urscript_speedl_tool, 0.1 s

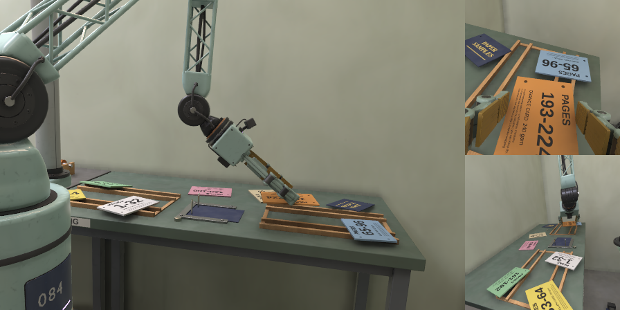R 166 270 1022, 78 62 -1, 0 -1 -100, 104. Base. Camera 369, 1 17 99, 100 -5 0

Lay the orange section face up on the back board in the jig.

speedl(in_tool([0.049, -0.033, -0.008, 0.52, -0.03, -0.44]), a=5)
rq_move(119)
set_base([0.000, 0.000, 0.00])
